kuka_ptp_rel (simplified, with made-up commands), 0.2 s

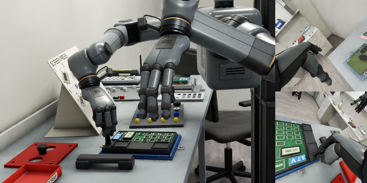R joints 87 17 -77 84 113 -59 -47, 438 207 72, 1 -2 -100, -52 85 -2, 5, tips 16 35 123, 24 57 125, 6 55 124, -13 42 57. L joints -42 61 64 134 53 -105 62, 283 597 248, -1 2 -100, -39 -92 -1, 96, tips 17 13 122, 29 -106 123, 6 -107 125, -18 -107 121. Torso joints 639. Base. Camera 297 1381 460, 4 -97 -23, -100 -2 -6

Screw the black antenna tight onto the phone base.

R: PTP_REL {A1 6.61, A2 5.21, A3 -9.58, A4 10.28, A5 -8.58, A6 15.59, A7 27.53}
R: GRIP(0.0)
R: SET_thumb({thumb_x 0.0, thumb_y 1.1, thumb_z -1.0})
R: SET_index({index_x 0.0, index_y -1.0, index_z -0.5})
